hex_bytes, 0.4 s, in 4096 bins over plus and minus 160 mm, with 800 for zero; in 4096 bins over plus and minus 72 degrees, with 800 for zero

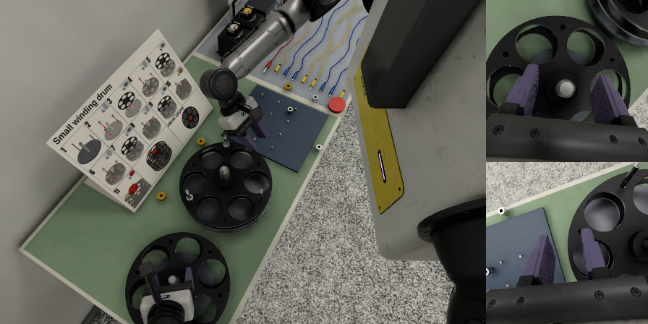R 28 715 440, 52 74 -42, -63 0 -78, 34. L -162 754 100, -11 71 70, 99 0 15, 65. Base. Camera 880, -1 89 46, 100 1 0

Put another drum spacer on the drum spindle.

8873F5B8D800800800A22800800800800800800503800800800
